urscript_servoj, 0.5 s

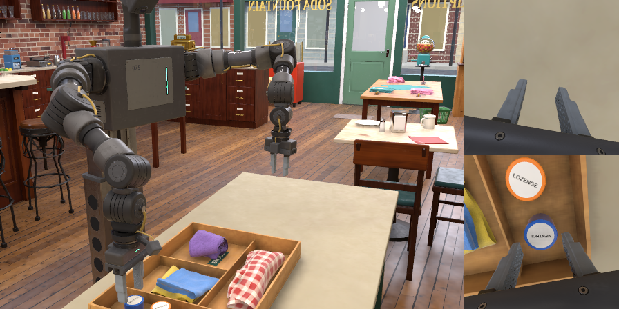R joints 84 40 -122 52 -58 17 -87, 589 -505 71, 0 0 -100, 27 -96 0, 53. L joints 101 33 -126 104 -59 2 69, 505 269 152, -1 0 -100, 100 0 -1, 40. Torso joints 825. Base. Camera 1357 -1106 657, -59 76 -26, 79 61 0
servoj([1.4656, 0.6979, -2.1220, 0.9100, -1.0111, 0.2938, -1.5214]) # right
rq_move(132) # right
servoj([1.7622, 0.5678, -2.1923, 1.8198, -1.0328, 0.0398, 1.2108]) # left
rq_move(163) # left
set_torso([0.825])
set_base([0.000, 0.000, 0.0000])

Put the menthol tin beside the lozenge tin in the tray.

servoj([1.6645, 0.8029, -2.0949, 1.1198, -1.1834, 0.2535, -1.4927]) # right
rq_move(67) # right
servoj([1.7626, 0.5681, -2.1922, 1.8210, -1.0329, 0.0390, 1.2115]) # left
